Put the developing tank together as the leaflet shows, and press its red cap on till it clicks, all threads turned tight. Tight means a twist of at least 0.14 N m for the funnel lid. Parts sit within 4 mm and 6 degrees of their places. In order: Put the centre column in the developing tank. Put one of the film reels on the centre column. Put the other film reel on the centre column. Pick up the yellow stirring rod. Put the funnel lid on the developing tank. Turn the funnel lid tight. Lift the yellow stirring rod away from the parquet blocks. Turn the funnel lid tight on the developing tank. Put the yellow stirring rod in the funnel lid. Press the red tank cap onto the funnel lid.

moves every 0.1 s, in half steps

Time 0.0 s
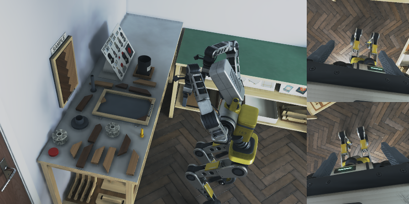C544 R605807625500600500537500593110e651773676 L571797567500600500536500593110e591771504

hold
R500496500 L500496500
R500488500e500488500 L500488500e500488500
R500478500e500476500 L500478500e500476500
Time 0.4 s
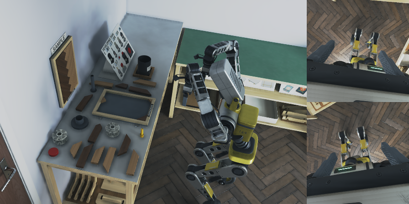C544 R605805625500600500537500593110e651773676 L571796567500600500536500593110e591771504

R500466500e500464500 L500466500e500464500
R500456500e500460500 L500456500e500460500
R500448500e499456498 L500448500e501456504
R500450500e499456498 L500450500e501456504
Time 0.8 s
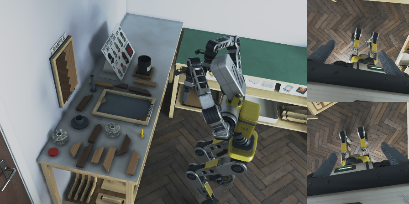C544 R605795625500600500537500593110e651764676 L571786567500600500536500593110e591762504

R500454500e500458500 L500456500e501456502
R500458500e500458500 L500458500e500458500
R500458500e500458500 L500458500e500458500
R500462500e500458500 L500460500e499458498
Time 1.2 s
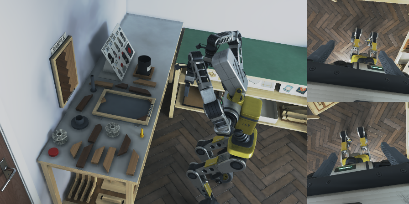C544 R605786625500600500537500593110e651755676 L571776567500600500536500593110e591753504

R500460500e500458500 L500460500e499458498
R500458500e500458500 L500458500e500458500
R500456500e500458500 L500456500e500458500
R500458500e500458500 L500456500e500458500
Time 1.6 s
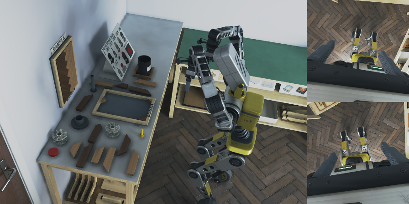C544 R605777625500600500537500593110e651746676 L571767567500600500536500593110e591744504

R500458500e500458500 L500458500e500458500
R500460500e500458500 L500460500e500458500
R500460500e500458500 L500460500e499458498
R500458500e500458500 L500458500e500458500
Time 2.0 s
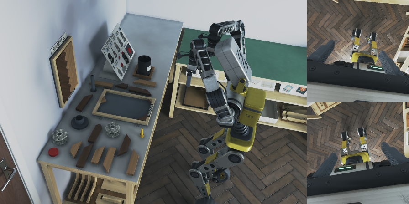C544 R605768625500600500537500593110e651737676 L571758567500600500536500593110e591735504

R500458500e500458500 L500460500e500458500
R500460500e500458500 L500460500e499458498
R500466500e501458502 L500466500e499460496
R500476500e501466504 L500476500e498466494
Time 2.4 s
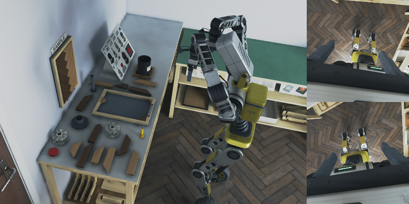C544 R605760625500600500537500593110e651728676 L571751567500600500536500593110e591726504

R500488500e501482502 L500488500e499480496
R500496500
hold
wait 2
B500500501
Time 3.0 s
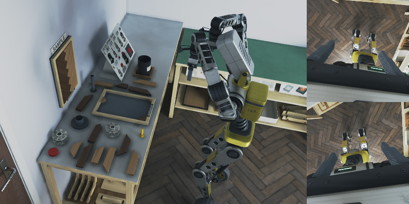C544 R605759625500600500537500593110e651726676 L571750567500600500536500593110e591724504

B503500506
B508500517
B514500529
L496500499 B519501540
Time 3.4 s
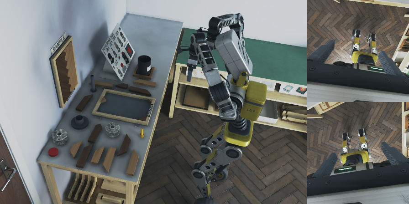C544 R600759624500600500532500595110e644726677 L569750564500600500532500595110e592724502

L498500499 B524501549
B528501558
R498500498 B532502565
B534503572
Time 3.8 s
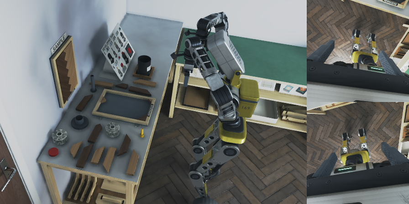C544 R582759617500600500516500599110e616726677 L561750553500600500516500599110e594724495

B536503576
B538502579
B539502580
L500500500 B538503580
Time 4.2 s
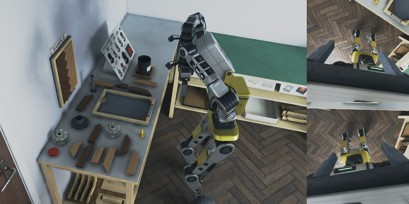C544 R559759603500600500493500600110e578726669 L554750536500600500493500600110e599724487

B536503578
B535503574
B532502568
B529502560
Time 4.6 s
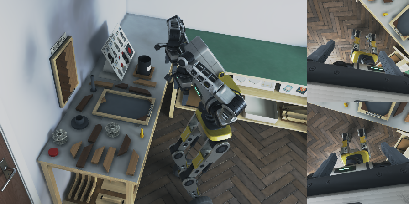C544 R541759585500600500471500596110e546726654 L551750518500600500471500596110e606724481

B525501552
B521501543
B515500533
B510500521
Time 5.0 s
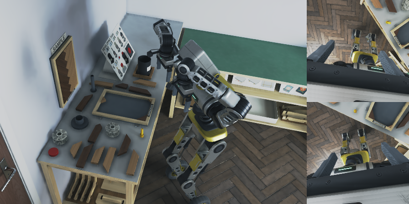C544 R532759572500600500459500591110e528726641 L551750507500600500458500591110e610724478

L501498503 B504500510
R501500503
R501500503
hold
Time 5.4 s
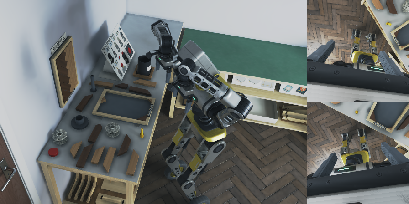C544 R532759571500600500457500590110e526726639 L552750506500600500457500590110e611724478

hold
hold
hold
R482514517502506501500
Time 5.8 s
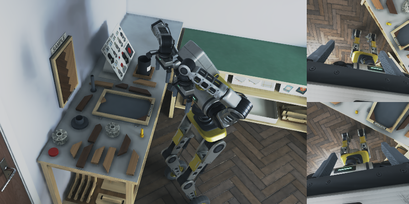C544 R531760571500600500457500590110e526726639 L551750506500600500457500590110e611724478

R458530536503512504494
R437544552502516505500
R431550560503518506497e486538556
R427552563503520506500e490540556
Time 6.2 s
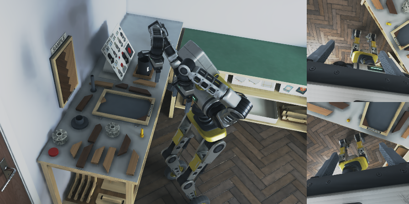C544 R518769583497600503469496595101e522733649 L551750506500600500457500590110e611724478

R426552565503520506496e489544553
R424552564503520506500e488550551
R424552564504520509497e490550547
R426552565504520509500e494550545
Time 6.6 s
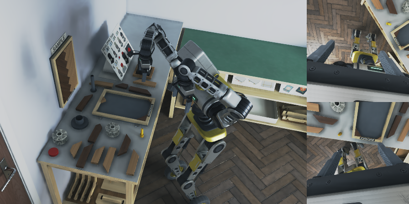C544 R502781596492600506484493598094e520743660 L551750506500600500457500590110e611724478

R426552565502520508496e497550544
R424552564502518508500e499552540
R424552564502518508497e500550534
R424552564502520508500e502548530
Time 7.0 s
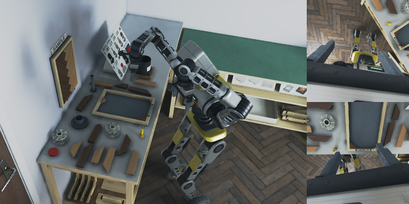C544 R486792610488599509498491600087e519754669 L551750506500600500457500590110e611724478

R424552564501520510496e503546529
R424552564501520510500e503542524
R424552564501520510496
R424552564501520510500
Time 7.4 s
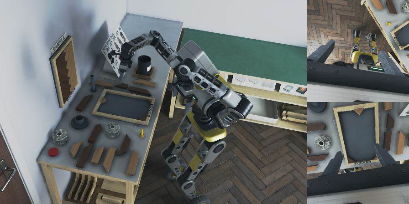C544 R470803624483598512514490599079e520763674 L551750506500600500457500590110e611724478

R424552564501520510497
R424552564501520510500e496534507
R423550563500520512496e496538507
R422550564499518511500
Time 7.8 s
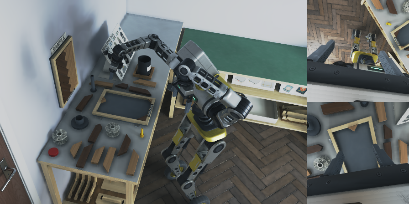C544 R454815637479597515528491596072e519771676 L551750506500600500457500590110e611724478

R422550564499518511497
R423550563500520512500
R424550561500520512496
R423550563499518511500e477516483
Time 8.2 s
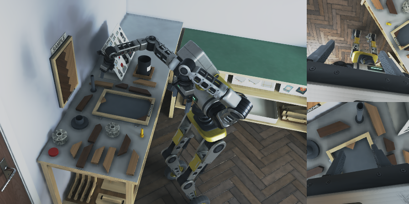C544 R438826651475595518542494590065e517774675 L551750506500600500457500590110e611724478

R423552563498518512497e473516478
R423552563498518512500
R426546557498518512500
R439536544499514511500
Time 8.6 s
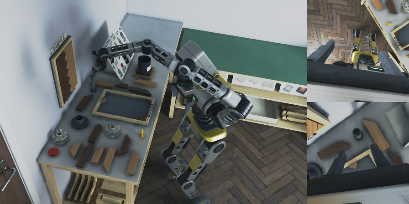C544 R423837664471593521554498584062e510777669 L551750506500600500457500590110e611724478

R456526531498510508500
R475512516
R489502503501502503497
R496498498501500503497
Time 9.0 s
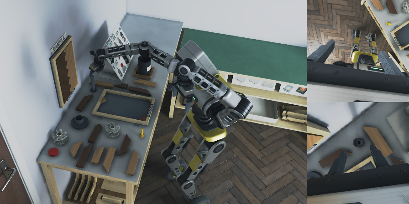C544 R419840667469593522557500582059e507778665 L551750506500600500457500590110e611724478

hold
R500500500500500500500
hold
hold
R493522505500500500494
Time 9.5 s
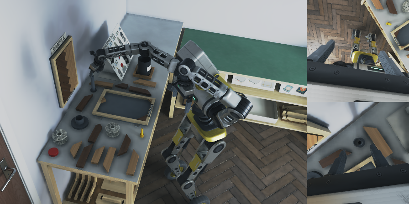C544 R419840667469593521557500582059e507778665 L551750506500600500457500590110e611724478

R484546512500500500488
R481556515
R481552515
R484544512
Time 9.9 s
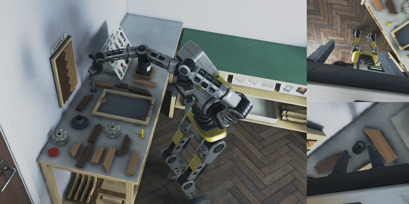C544 R415850670469593521557500582047e503783659 L551750506500600500457500590110e611724478

R489534508
R494518503
hold
hold
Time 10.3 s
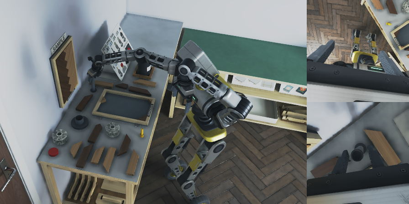C544 R414855671469593521557500582047e501787656 L551750506500600500457500590110e611724478

R502498501500500500470
hold
hold
hold
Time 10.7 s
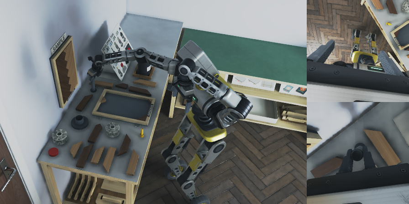C544 R414854671469593521557500582024e501786657 L551750506500600500457500590110e611724478

R500496500
R500472500
R504444502500500500504
R518422512500504500500
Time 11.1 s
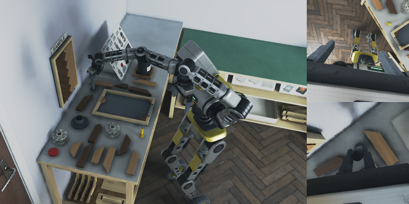C544 R414848671469593521557500582024e502784658 L551750506500600500457500590110e611724478

R537416525498508499500
R560430540498512499500
R577450551498516499500
R584460555499518497500
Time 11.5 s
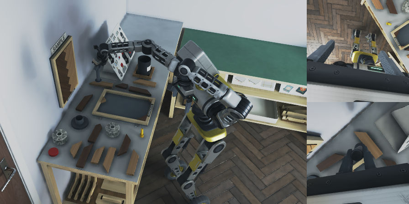C544 R426834679471593523563501577024e514778673 L551750506500600500457500590110e611724478

R586460556499518497500
R586460556501518498500
R587460558500518500500
R585460557500518500500
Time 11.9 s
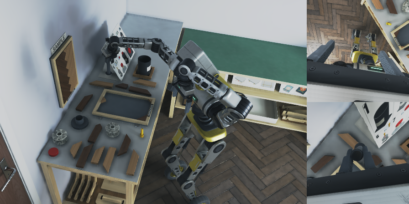C544 R444825691474593527573501569024e529784685 L551750506500600500457500590110e611724478

R587462558499518497500e556544526
R588466557499520497500e553548520
R589470558501520498500e549548515
R590476560501518498500e551544512
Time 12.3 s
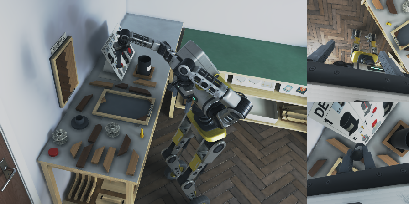C544 R462817703478593529582501558024e541794690 L551750506500600500457500590110e611724478

R592484561501518498500e553536511
R590490560501518498500e560520512
R588494557503518499500e566506513
R570496547503514499500e558496511
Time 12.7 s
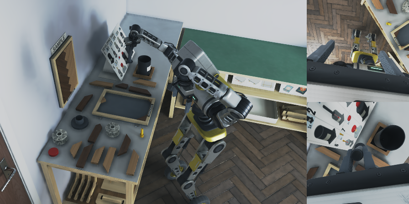C544 R481815716482593533588500547024e554799692 L551750506500600500457500590110e611724478

R550498534500510500500e542494507
R524498518e523494503
R509500505e511498501
hold
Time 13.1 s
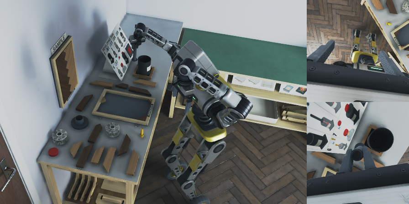C544 R488814720484593533590500543024e560798693 L551750506500600500457500590110e611724478

R500500500
R503500504
R523502517e524498502
R547504535e553490504
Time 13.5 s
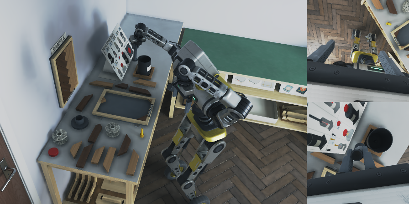C544 R490815721484593533590500543024e561798693 L551750506500600500457500590110e611724478

R571504550e573478503
R579506556e582472499
R564520546e571478495
R541536529e549490494
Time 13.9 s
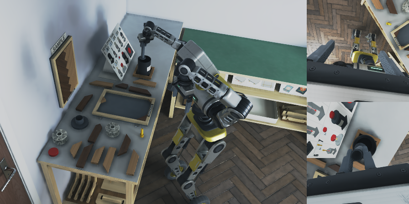C544 R505817732484593533590501543024e577794693 L552750506500600500457500590110e611724478

R517558514e531508494
R504576505e520524493
R500592500e515528492
R500602500e514530492
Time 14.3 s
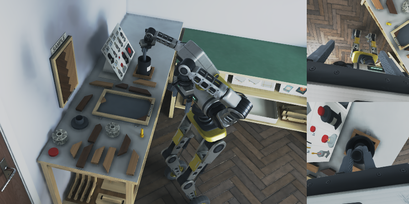C544 R507832734484593533590500543024e582797692 L551750506500600500457500590110e611724478

R500596500e511528492
R500580500502500501500e506524494
R501558498e506520494
R501540498500500500500
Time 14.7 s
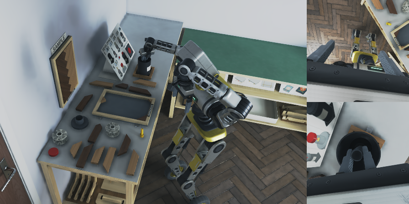C544 R507850734484593534590500543024e584802691 L551750506500600500457500590110e611724478

R500520500
hold
hold
R500502500500500500518
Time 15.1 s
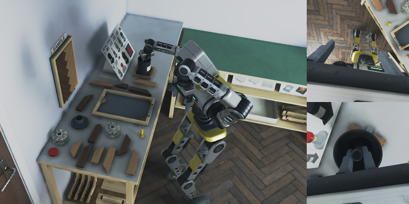C544 R507852734484593534590500543024e584803690 L551750506500600500457500590110e611724478

hold
hold
hold
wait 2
R500482500
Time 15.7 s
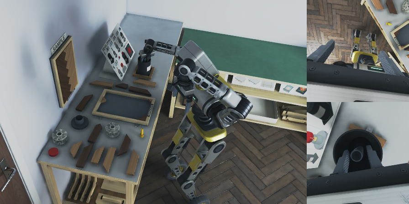C544 R507852734484593534590500543042e584803690 L551750506500600500457500590110e611724478

R500452500
R494434485498500499503e495486504
R489432458
R480448428496500498509
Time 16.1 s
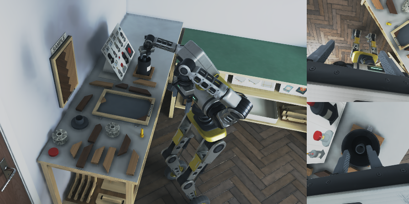C544 R506841730484593533590500543042e583800691 L551750506500600500457500590110e611724478

R474476406495500497500
R470496392493500496515e477498505
R467502389493500496500e468506505
R468502387493500496505e462502507
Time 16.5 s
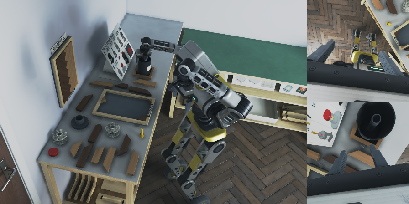C544 R500837708486595530590500543057e578799692 L551750506500600500457500590110e611724478

R470504388490500497500e453498506
R470508388491500495503e444496506
R469508390493500496500e438492505
R467512389492500498500e433488502
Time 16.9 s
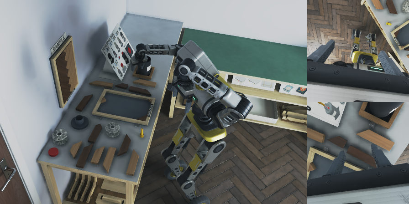C544 R493839684489596525590500543064e567798694 L551750506500600500457500590110e611724478

R469514390492500498500e428484499
R469518390492500498500e421476496
R472520389491500495500e416472491
R472522389491500495500e409474480
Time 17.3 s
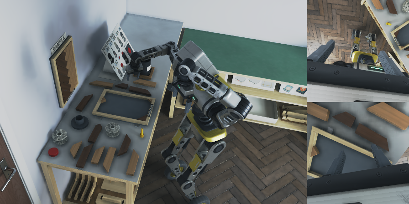C544 R487842661491598520591500543064e550793693 L551750506500600500457500590110e611724478

R469520390492498498500
R468522392492498498500
R469522390492500498500
R469522390492500498500
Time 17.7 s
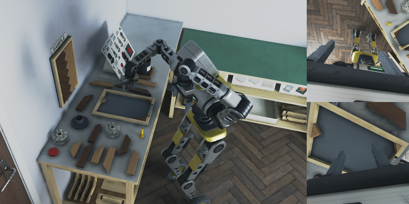C544 R481847637493599515590500543064e529786685 L551750506500600500457500590110e611724478

R469520390492500498500
R469522390492500498500
R469522390492500498500
R469520390490500497500e428484415
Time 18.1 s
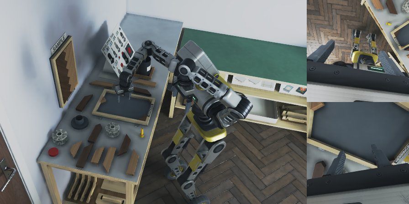C544 R474852614495599511590500543064e511781670 L551750506500600500457500590110e611724478

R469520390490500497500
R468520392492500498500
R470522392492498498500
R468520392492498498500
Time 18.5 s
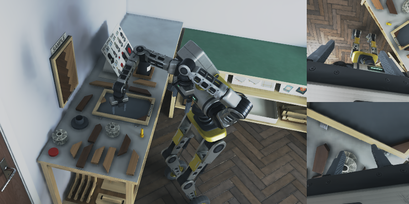C544 R468856590498600505590500543064e498780650 L551750506500600500457500590110e611724478

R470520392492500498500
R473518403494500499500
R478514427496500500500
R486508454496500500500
